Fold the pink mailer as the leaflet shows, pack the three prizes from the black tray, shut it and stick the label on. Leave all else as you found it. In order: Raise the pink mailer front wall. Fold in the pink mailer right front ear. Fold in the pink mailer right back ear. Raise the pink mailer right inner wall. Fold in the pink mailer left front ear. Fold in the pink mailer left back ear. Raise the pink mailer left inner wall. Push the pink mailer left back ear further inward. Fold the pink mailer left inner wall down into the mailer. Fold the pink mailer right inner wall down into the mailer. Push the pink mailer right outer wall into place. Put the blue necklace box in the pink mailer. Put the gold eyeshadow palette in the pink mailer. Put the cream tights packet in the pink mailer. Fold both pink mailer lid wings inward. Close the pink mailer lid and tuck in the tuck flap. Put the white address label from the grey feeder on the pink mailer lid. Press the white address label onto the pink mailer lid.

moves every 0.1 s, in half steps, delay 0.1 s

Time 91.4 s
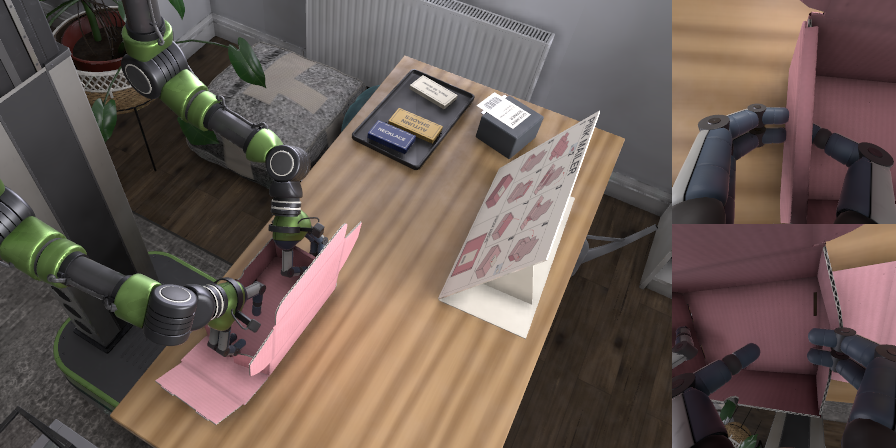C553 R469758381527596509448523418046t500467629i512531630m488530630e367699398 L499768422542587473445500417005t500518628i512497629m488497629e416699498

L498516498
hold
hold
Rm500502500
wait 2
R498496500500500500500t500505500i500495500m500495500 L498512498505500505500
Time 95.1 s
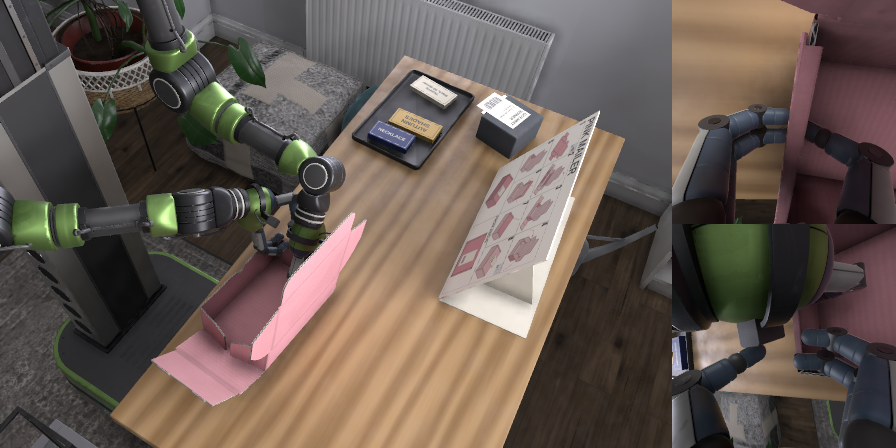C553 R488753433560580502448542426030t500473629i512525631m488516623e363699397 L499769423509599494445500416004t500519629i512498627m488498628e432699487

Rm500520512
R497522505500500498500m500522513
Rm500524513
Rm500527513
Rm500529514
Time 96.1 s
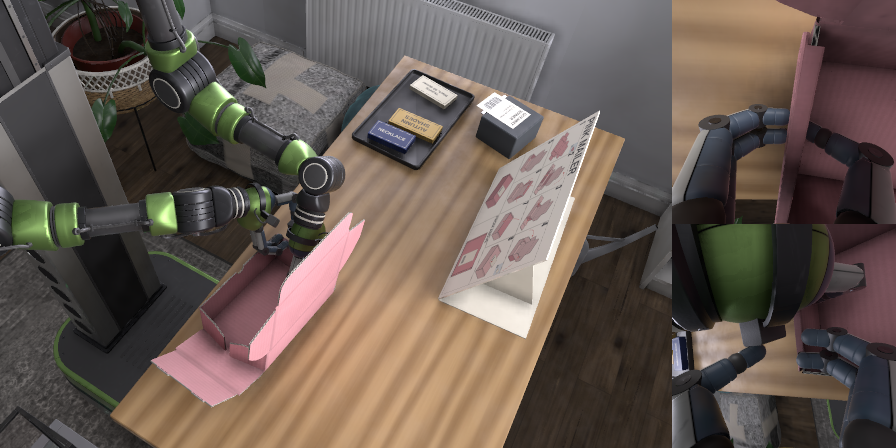C553 R487752433560580502447542426032t500473629i512525631m488520626e363699397 L499770423510599494445500416004t500520629i512498627m488498628e432699487

Rm500531511
Rm500531511
R496526503m500531511
L498506500
R496522503t500495500i500506500m500536509
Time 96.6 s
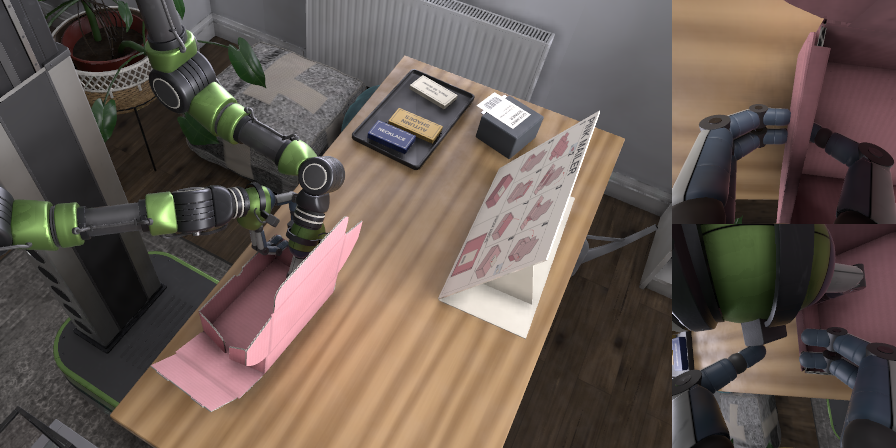C553 R487752433560580502447541426033t500473629i512525631m488522626e363699397 L498770422510599494445500416005t500520630i512499626m488498627e432699487

R500504502t500487510i500514510m500548513 Lt500487494i500508496m500513487
R495484497500500500500t500483515i500520516m500554515
R471470480t500486513m500548513
R449452457m500512504
R433464427t500494503i500503502m500484505
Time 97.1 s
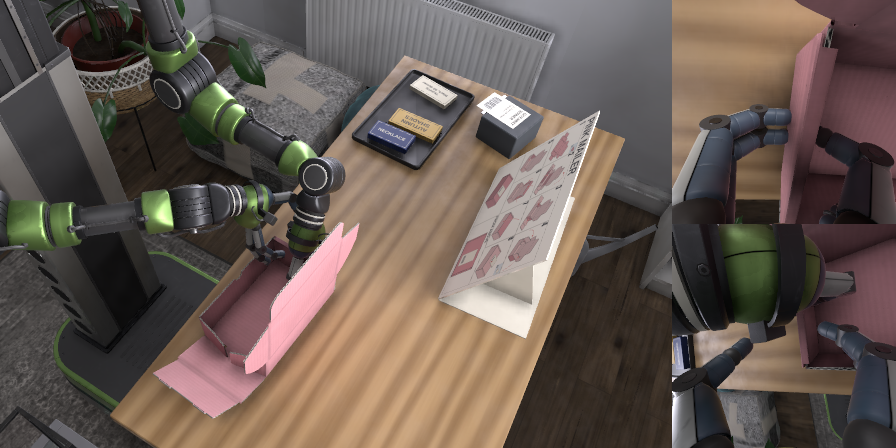C553 R485748431559580502447541426087t500456644i512545646m488574642e361699397 L499770422509599494445500416005t500520630i512499626m488499627e432699487

R436478404498500498500m500475505
R442488393492498503500m500480502
R446490391487498506500m500488500
R446490391483498511500m500495500
R446492391482498513500
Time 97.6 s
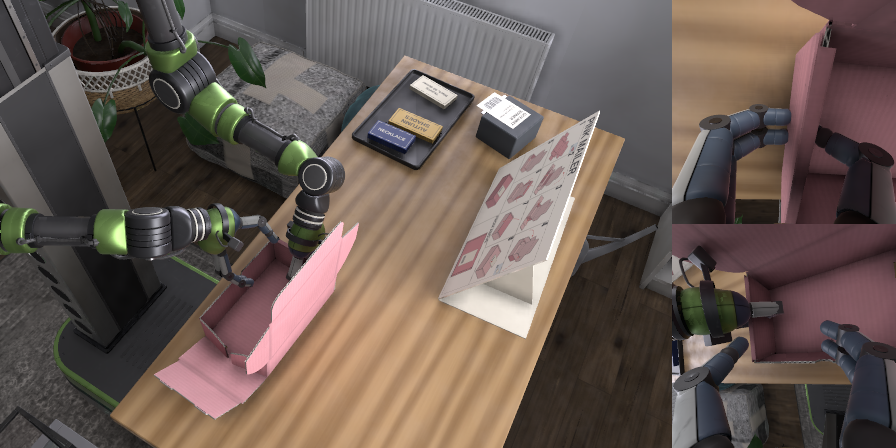C553 R470743407558582498447535423080t500451646i512547647m488549646e343696400 L498770422509599494445500416005t500520630i512499626m488499627e432699487

R446494391484500512500
R445496389484500512500 Lt500486493i500507497m500512489
R443498389486502514500
R445500389488502514500
R445502389490502514500
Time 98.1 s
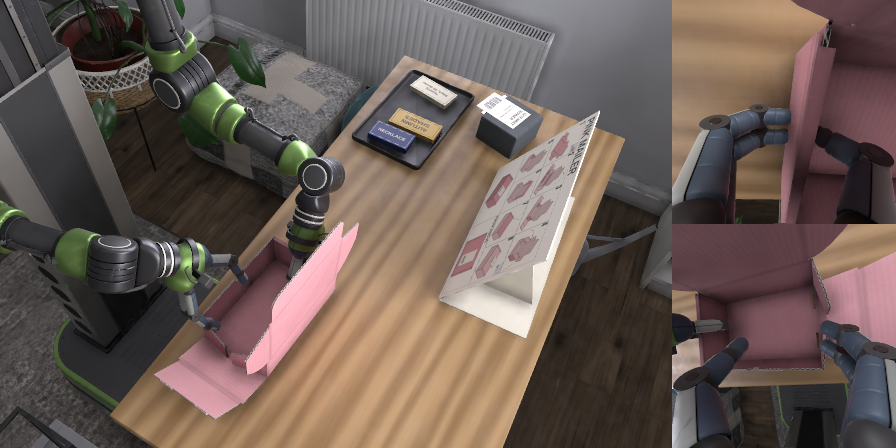C553 R459741384551586490445523419079t500451646i512547647m488548647e341695407 L498770422509599494445500416005t500520630i512499626m488499627e432699487

R445502389490502512500
R445502387490502512500
R445504387492500511500
R445506387494500513500
R445510387496498513500
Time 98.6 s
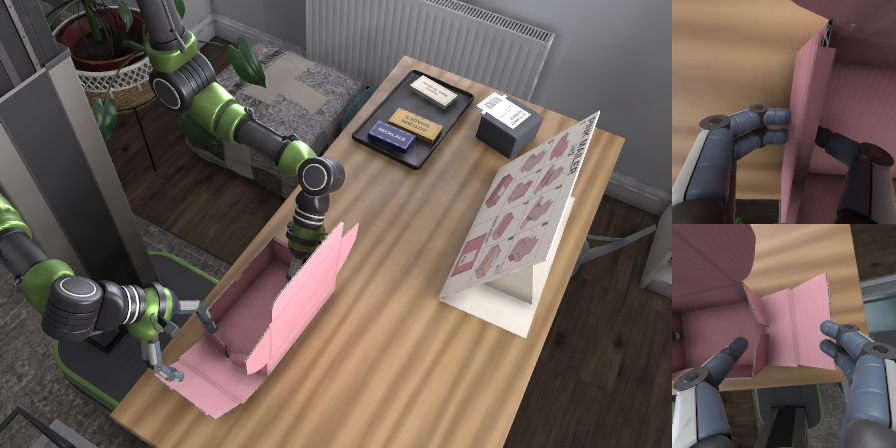C553 R447741360545588485444514418079t500451646i512547647m488548647e349696414 L498770422509599494445500416005t500520630i512499626m488499627e432699487

R443514387497496510500
R443520387499494510500
R446536393
R454546406499498506500
R469536440
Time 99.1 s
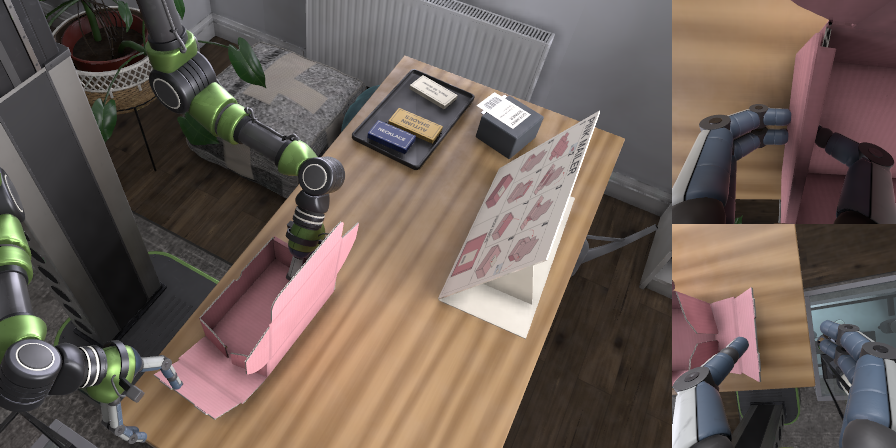C553 R435746335540590486446511416079t500451646i512547647m488548647e362699406 L498770422509599494445500416005t500520630i512499626m488499627e432699487

R484518472498500502500
hold
hold
Lt500485492i500507498
R502504500
R505508495500498500500
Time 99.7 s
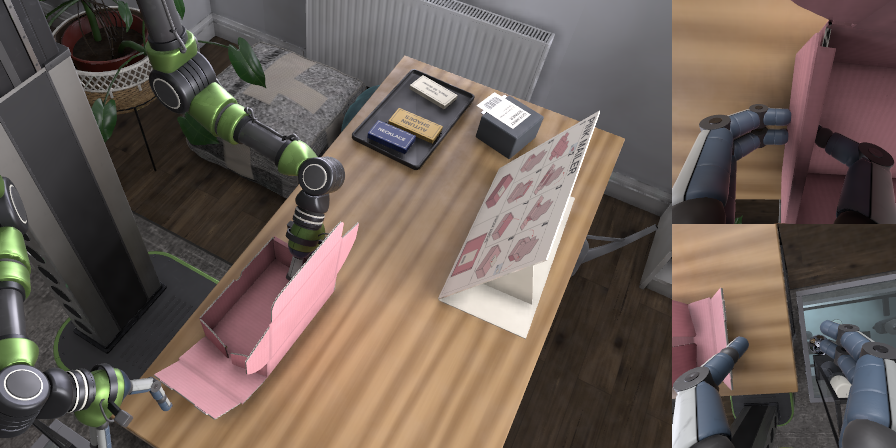C553 R432749330539591485446509416079t500451646i512547647m488548647e365699402 L498770422509599494445500416005t500520630i512499627m488499627e432699487

R507516493500496500500
R507536495
R504556499
R503568504
R503566508
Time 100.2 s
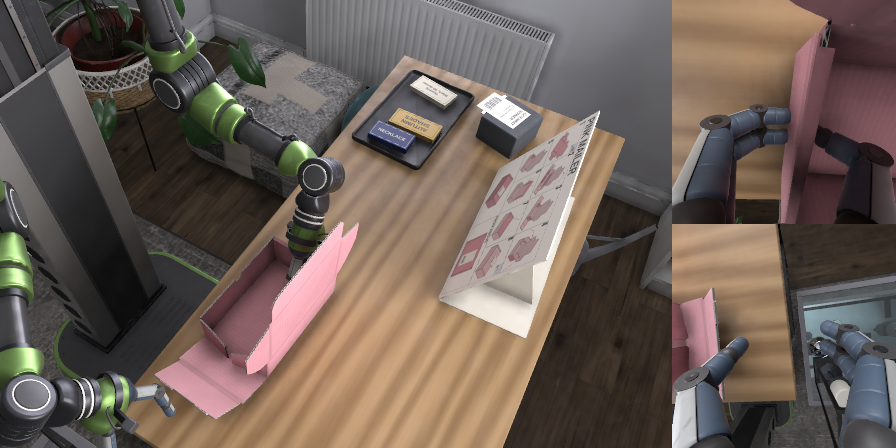C553 R433754329539591486448509415079t500451646i512547647m488548647e366699400 L498770422509599494445500416005t500520630i512499627m488499627e432699487

R511544521
R521516533
R527478545
R532452550
R532440552
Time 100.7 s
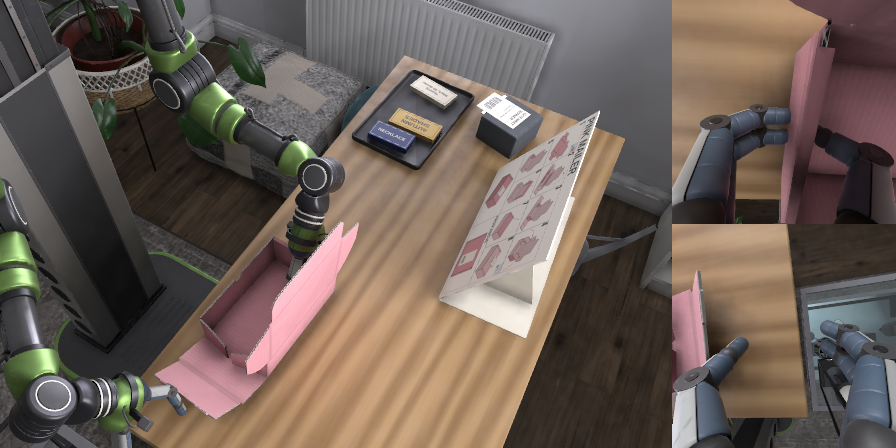C553 R437761334539591486448509415079t500451646i512547647m488548647e365699401 L498770422509599494445500416005t500520630i512499627m488498627e432699487

R534444556
R537452557
R539460561
R544468566
R547474570
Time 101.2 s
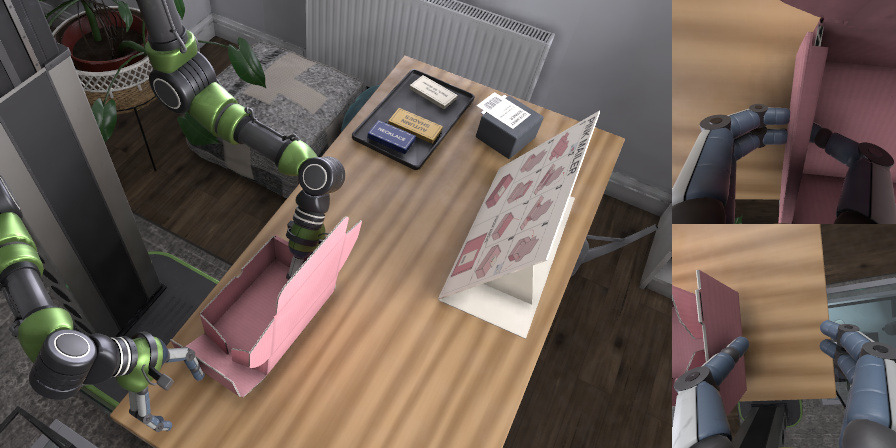C553 R445749346539591486448509415079t500452646i512547647m488548647e360699406 L498770423509599494445500416004t500520629i512498628m488498627e432699487

R542490567 L498504500i500508495m500512490
R537502561
R534510554t500495500
R534512552t500495499
R532512552t500498500
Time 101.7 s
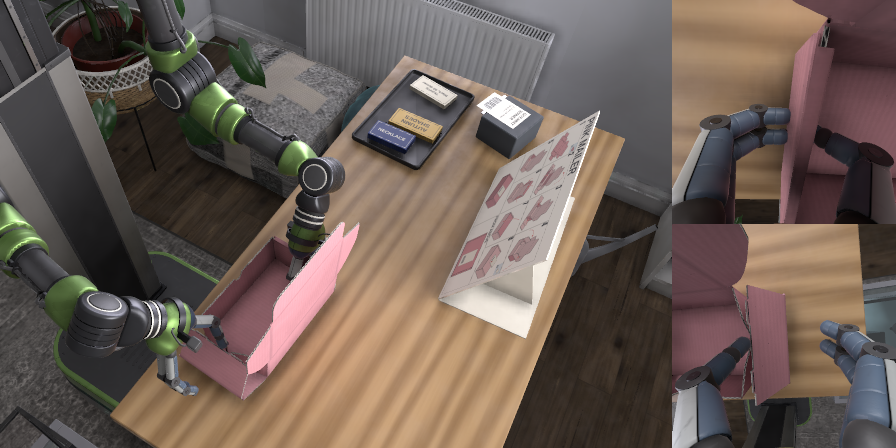C553 R454747359539591486448509415078t500452646i512547647m488548647e356698407 L498770422509599494445500416005t500520629i512498628m488498626e432699487

R532512552
R529512548498500500500t500501500
R524516543
R519524534494502503500
R512532525493504505500m500498500
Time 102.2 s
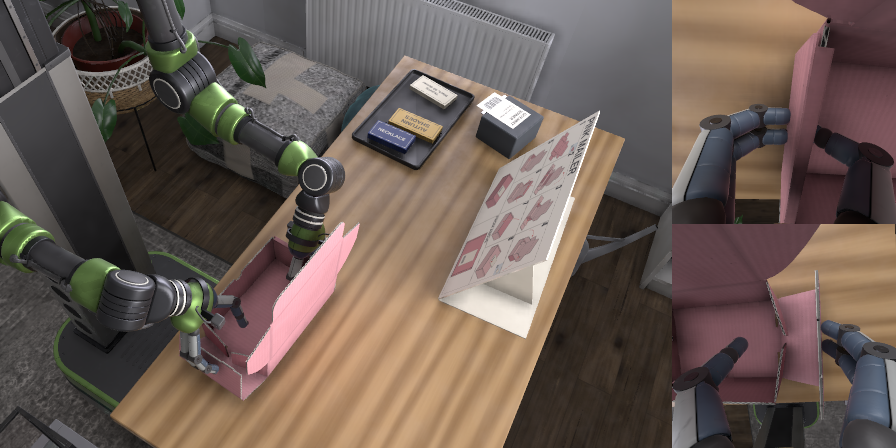C553 R461749370538591484447508415081t500451645i512548647m488550646e354698405 L498770422509599494445500416005t500520629i512498628m488498627e432699487

R507536517491506505500m500497500
R502540512491506505500m500496500
R498544502
R493542497m500495501
R493530495
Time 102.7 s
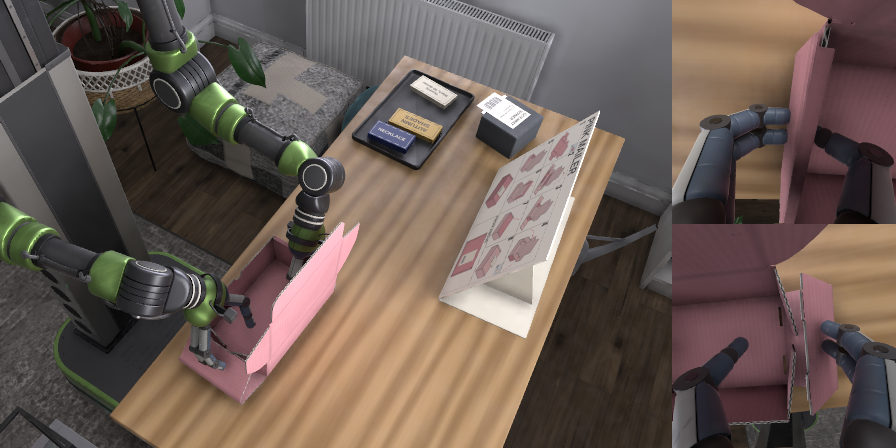C553 R463757373534591477444500417080t500451645i512548647m488550646e354698403 L498770422509599494445500416005t500520629i512498628m488498627e432699487

Rm500495501
hold
hold
Li500509494m500512491
R498498500
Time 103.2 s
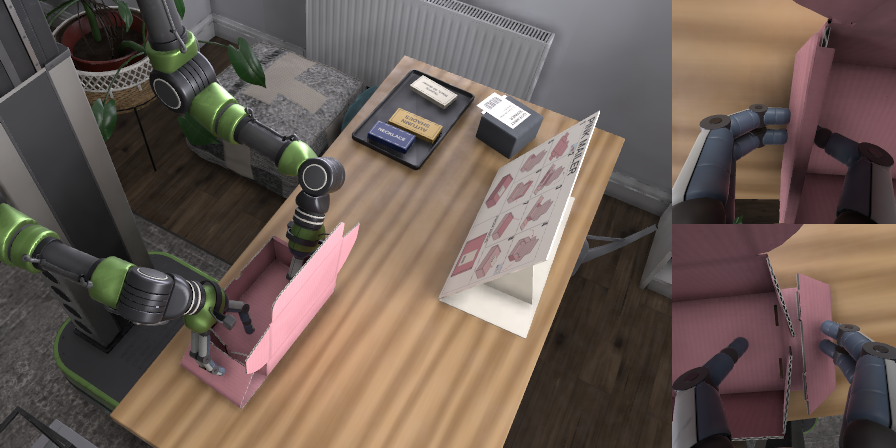C553 R462760372534591477444500417079t500451645i512548647m488547647e354698403 L498770422509599494445500416005t500520629i512498628m488498627e432699487

R493484493500500498500
R485468482497500496500m500498500
R476460471495500493500
R470464462492500489500
R467476452494498485500m500499500
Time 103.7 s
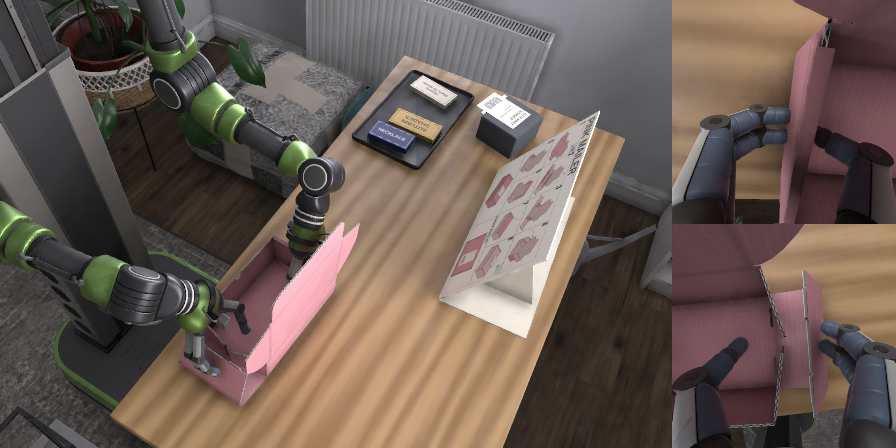C553 R460755370536590476445500417079t500451645i512548647m488546647e352698405 L498770422509599494445500416005t500520629i512498628m488498627e432699487

R466490444495496482500
R467504440497496478500m500501500
R472512444497496478500m500502500
R480512462496498484500
hold
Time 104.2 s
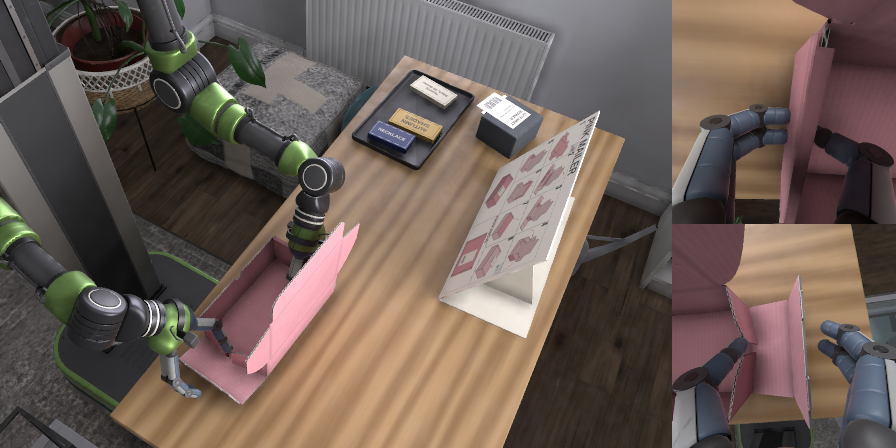C553 R453753358549583474447505415079t500451645i512548647m488546647e350697411 L498770422509599494445500416005t500520629i512498628m488498627e432699487

hold
Lm500511492
hold
hold
R500504500t500501500
R501518506505500505500t500505498i500495498m500495498
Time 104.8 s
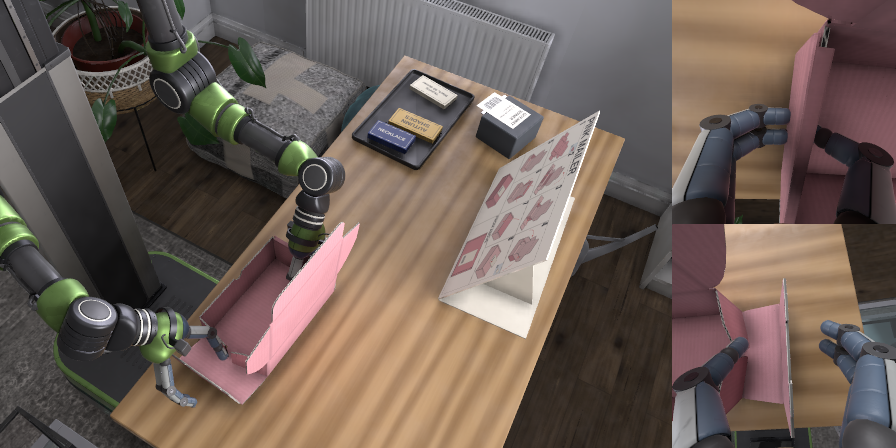C553 R452754355551582473447505415079t500451645i512548647m488547647e351697412 L498770422509599494445500416005t500520629i512498628m488498627e432699487

R503534510507500509500
R504544512506500511500t500506495i500494496m500495496 Lt500486493i500510493
R504544512501502510500t500504500i500497500m500498500
R509532519495504509500t500510499i500493499m500493499
R515516530493506507500t500503500i500498500m500498500
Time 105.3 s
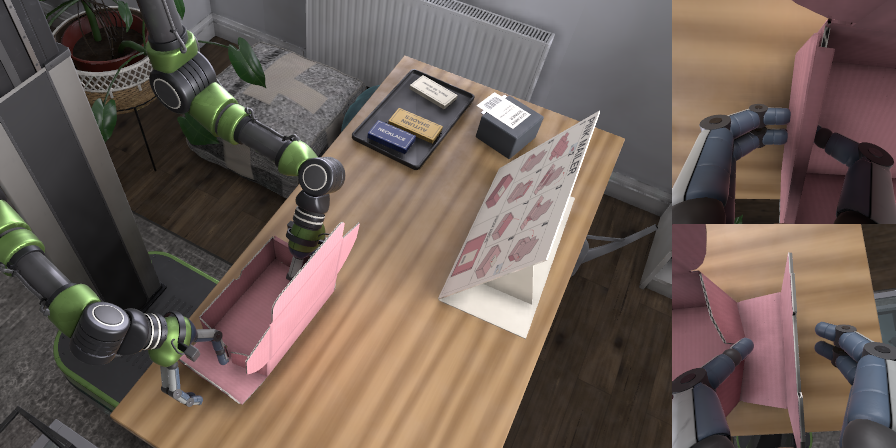C553 R453761357546585475446504416066t500458642i512541644m488542644e352698410 L498770422509599494445500416005t500520629i512498628m488498627e432699487

R519506536493504505500t500508498i500494499m500494499
R519502534t500510496i500492498m500492498
R513500522t500509498
Rt500500499i500499499m500499499
Rt500497500i500501499m500501499
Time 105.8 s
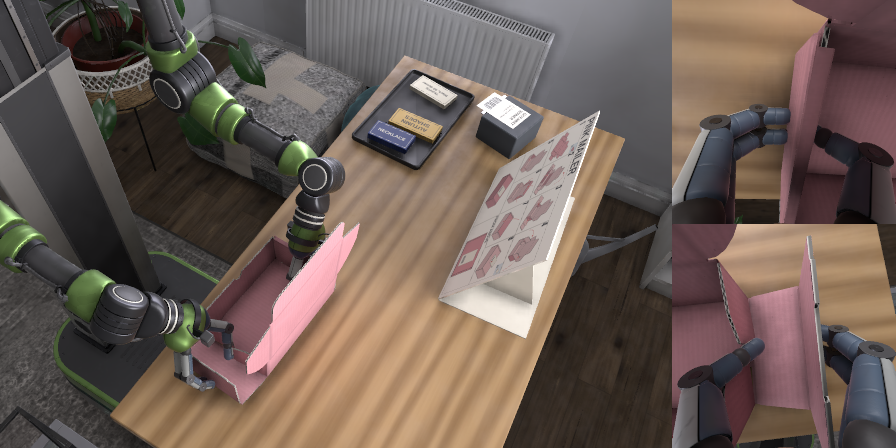C553 R457762363542586471444499417044t500471640i512532642m488533643e350698408 L498770422509599494445500416005t500520629i512498628m488498627e432699487

Rt500495500i500503499m500502499
Rt500496499m500502499 Li500510492m500511493
Rt500496500i500502500
Rt500496500i500502500m500502500
Rt500496501i500502500
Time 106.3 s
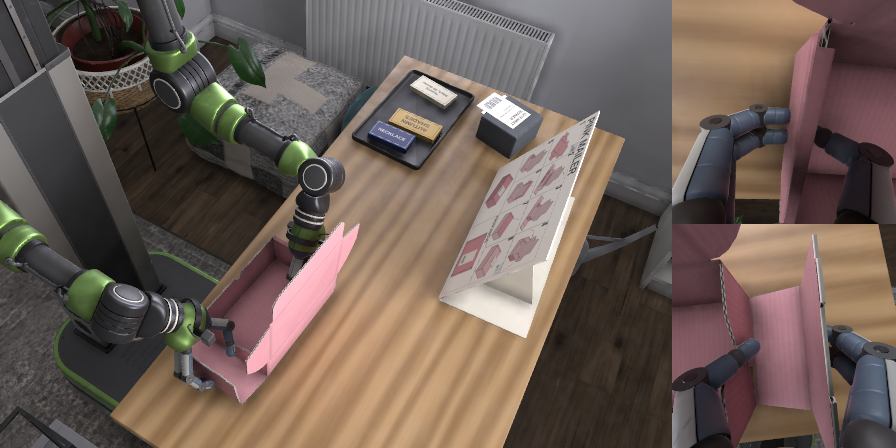C553 R457762363543586471445500417053t500465639i512536642m488536642e350698408 L498770422509599494445500416005t500520629i512498628m488498627e432699487

Rt500496501i500502500m500502500
Ri500502500
Rm500502500
hold
Rt500499500i500501500
R501494510497504505500
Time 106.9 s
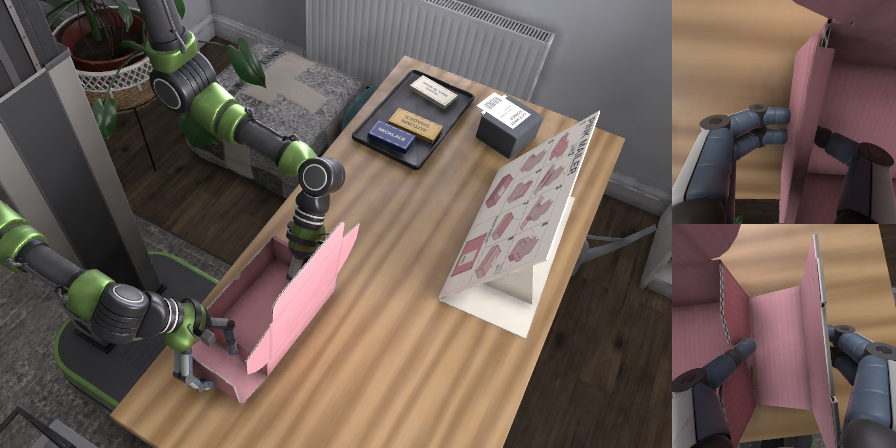C553 R457762363543586471445500417060t500461640i512538642m488538642e350698408 L498770422509599494445500416005t500520629i512498628m488498627e432699487

R505482521492508513500
R511466531494508513500t500499500
R517454534501502508500t500499499 Li500511492m500510494
R521460535508498501500
R526474537514494498500
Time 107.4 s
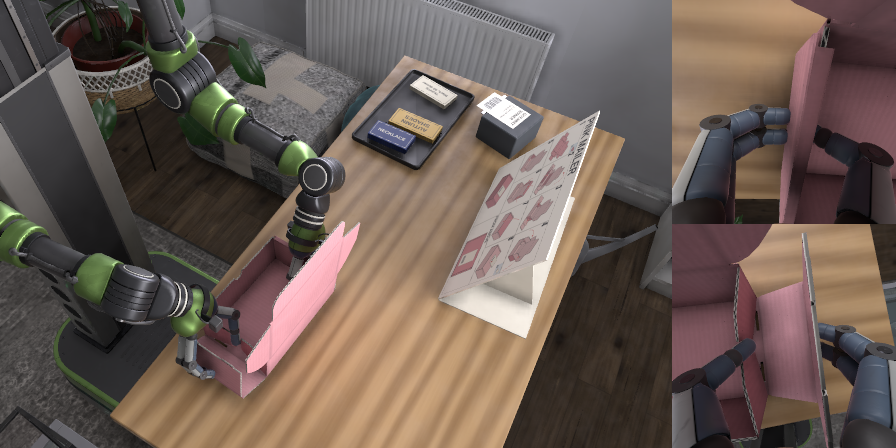C553 R459757368536588468442494419062t500461640i512539641m488540642e350698405 L498770422509599494445500416005t500520629i512498628m488498627e432699487

R526488537516494498500t500498501i500501500m500499500
R526494539514494500500t500499501m500498499
R521500535512494502500
Rm500493499
R506508511506498499500m500489500
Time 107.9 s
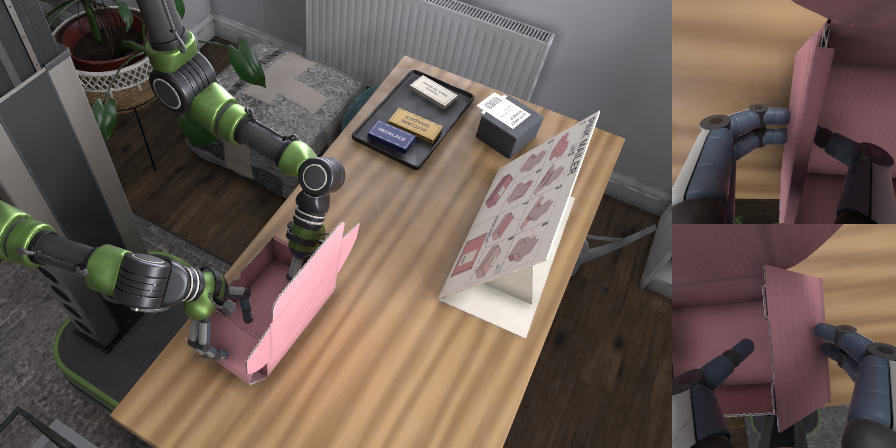C553 R464752376537590478445502416068t500459640i512539641m488548641e353698403 L498770422509599494445500416005t500520629i512498628m488498627e432699487

R497502496498502498500m500486500 L500502500
R495502495498502498500m500484500
Rm500483500
Rm500485499
hold
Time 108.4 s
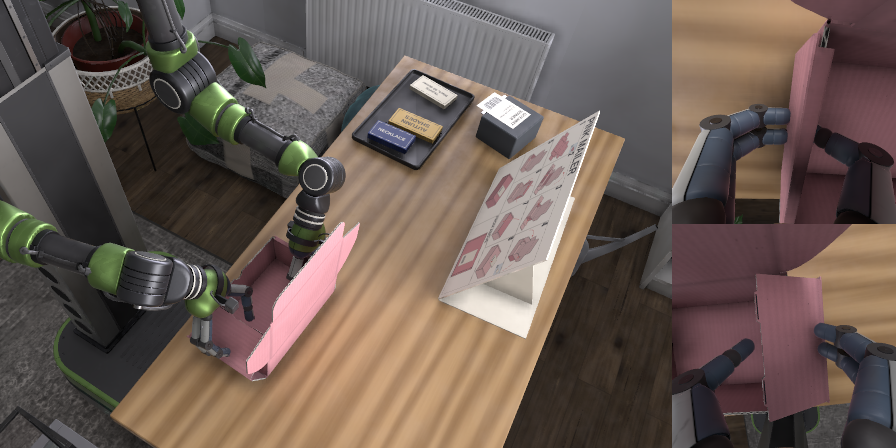C553 R464752376537590477445501416065t500459640i512539641m488542641e353698403 L498770422509599494445500416005t500520629i512498628m488498627e432699487

Rm500488499
hold
Li500511491m500510495
hold
R501510506504500499500m500492500
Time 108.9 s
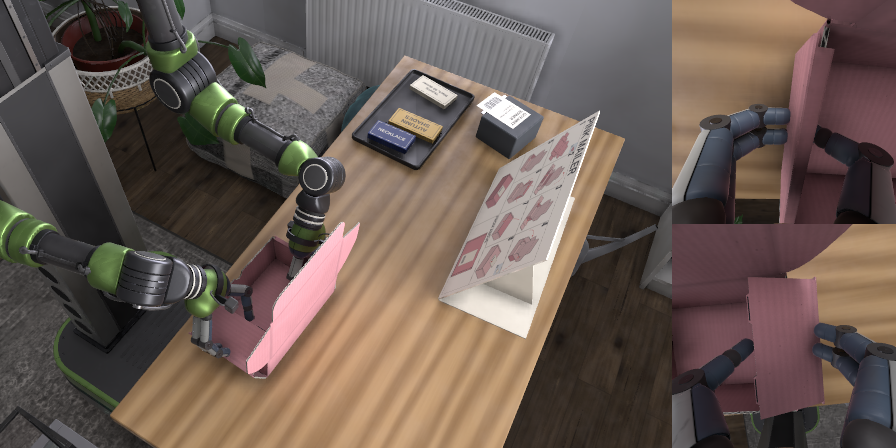C553 R464752376537590477445501416062t500459640i512539641m488538640e353698403 L498770422509599494445500416005t500520629i512498628m488498627e432699487

R507516517510498499500m500493501
R510520525514496498500
R507522523512496498500m500493501
hold
R499524510508498497500m500488502
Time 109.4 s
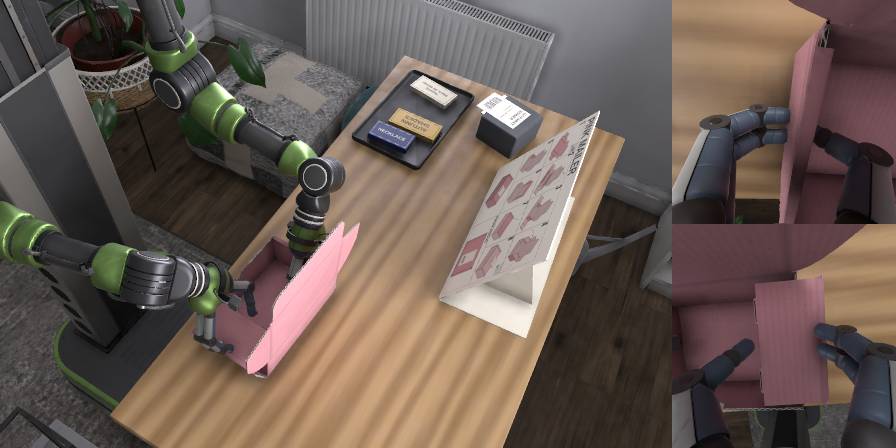C553 R466751378537591481447504416065t500459640i512539641m488543640e355698402 L498770422509599494445500416005t500520629i512498628m488498627e432698487

R499524506m500486502
Rm500484502
Rm500483502
Rm500481502
Rm500480501
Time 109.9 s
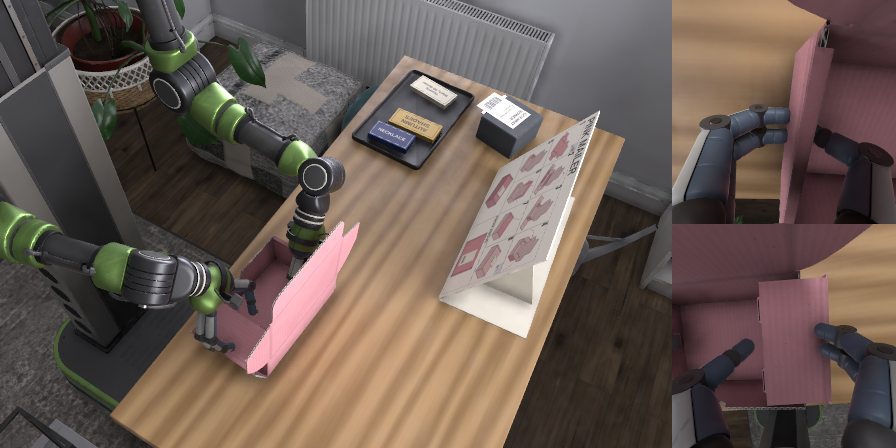C553 R466751378537591481447504415066t500459640i512539641m488546640e355699402 L498770422509599494445500416005t500520629i512498628m488498627e433699487

Rm500479501 Li500512490
Rm500477501
R499518506
R501504506m500476500
R503496508m500477500
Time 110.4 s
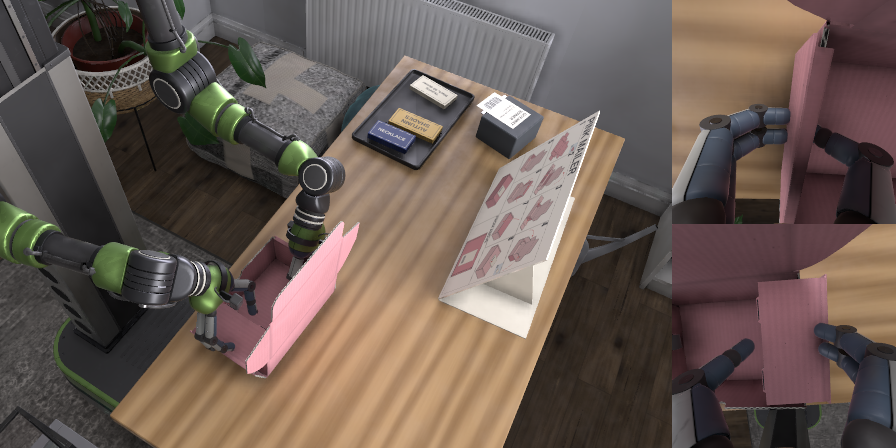C553 R466751378537591481447504415065t500459640i512539641m488544641e355699402 L498770423509599494445500416005t500520630i512498628m488498627e432699487

R506496513
R509496519m500493500
R511498521m500499500
R511500519m500503500
R506502513m500507500
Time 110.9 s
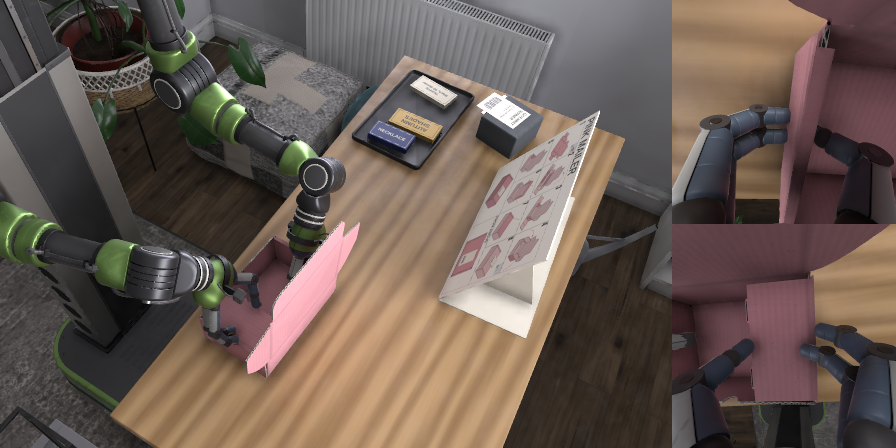C553 R468749381538591484447507415055t500459640i512539641m488524641e355699402 L499770423509599494445500416005t500520630i512498628m488498627e432699487

R501502506m500510500
Rm500510500
Rm500510500
Rm500508500
Rm500507500
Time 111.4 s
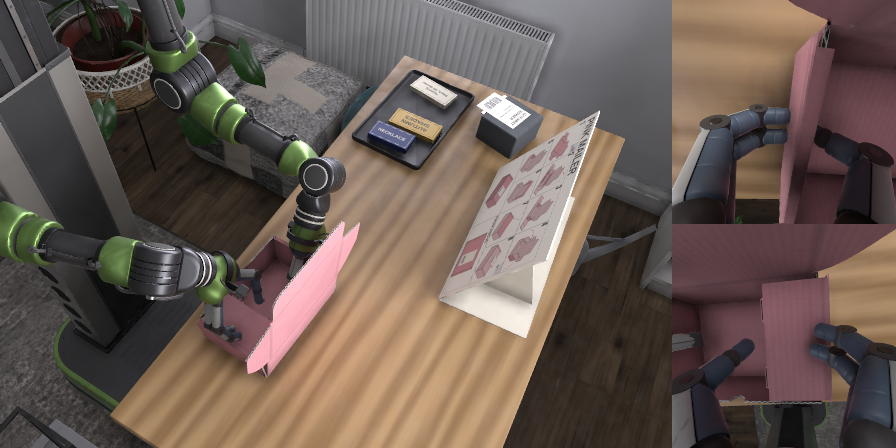C553 R469749383538591484447507415062t500459640i512539641m488537641e355699401 L499770423509599494445500416005t500520630i512498628m488498627e432699487

Rm500505500
L498502500
Rm500501501
hold
Rm500499501
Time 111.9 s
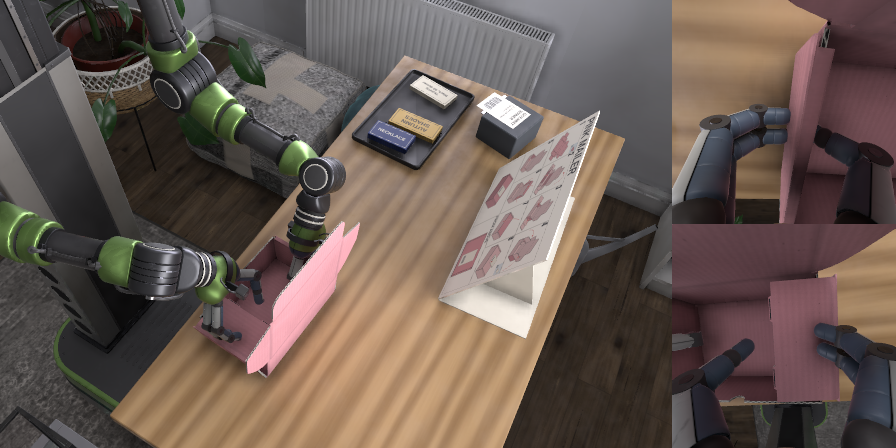C553 R469749383538591484448507415065t500459640i512539641m488543641e355699401 L499770423509599494445500416005t500520630i512498628m488498627e432699487

Rm500498501
Rm500497501
R500504502m500496500
R503510508m500496500
R508514515m500496500
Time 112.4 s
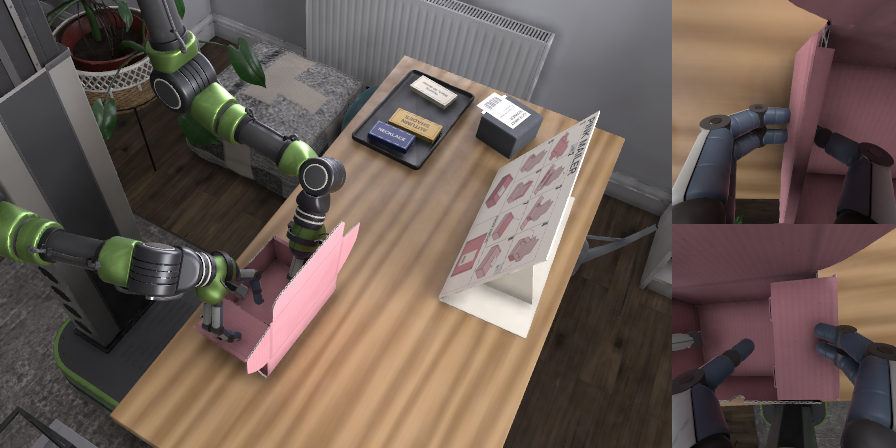C553 R469749383538591484447507415065t500459640i512539641m488542642e355699401 L499770423509599494445500416005t500520630i512498628m488498627e432699487

R509516519500500500500
R511516521
R511516519m500498500
R511514519
R506512511
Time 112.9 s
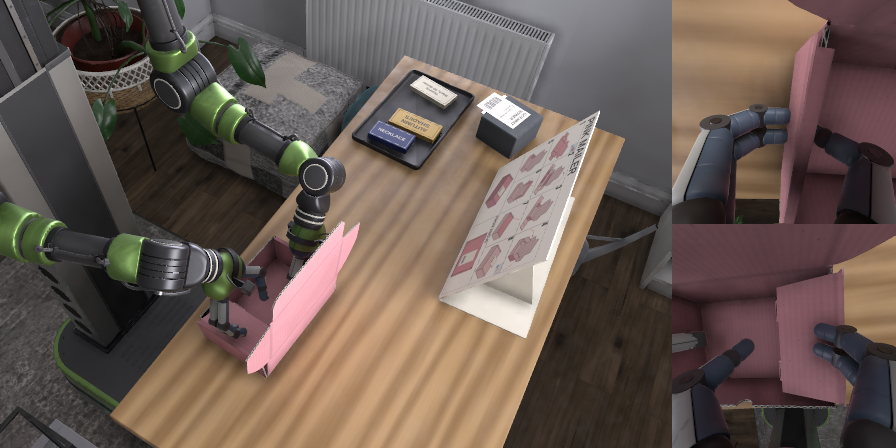C553 R471752386538591484447507415063t500459640i512539641m488539641e357699400 L499770423509599494445500416005t500520630i512498628m488498627e432699487

Rm500501501
hold
R495500497m500502501
R485488480
R472478458m500503501
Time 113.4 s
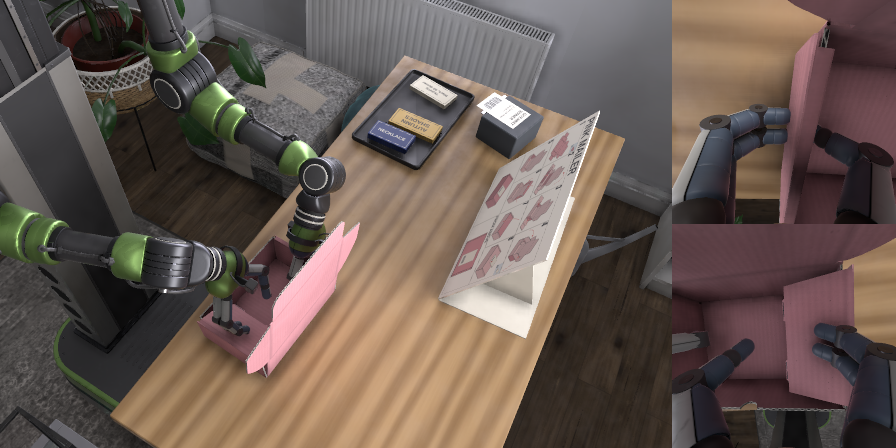C553 R472753388538591484447507415062t500459640i512539641m488538641e357699400 L499770423509599494445500416005t500520630i512498628m488498627e432699487

R458476435m500504501
R446480421m500505501 Li500512489m500509495
R441482412502500498500
R438474410504498497500
R441458416504498497500m500500499
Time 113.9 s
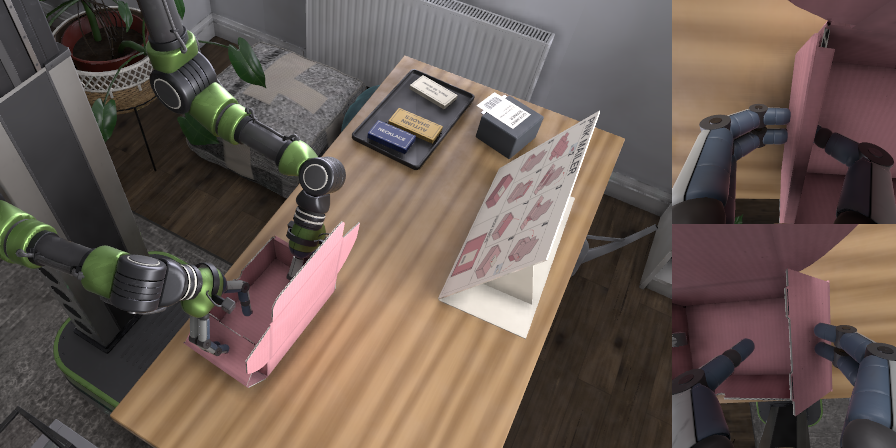C553 R463748374538591485448508415064t500459640i512539641m488541642e354698404 L499770422509599494445500416005t500520630i512498628m488498627e432699487

R446446421m500499500
R448448419
R447464415500500500500m500499500
R443496411
R448516419
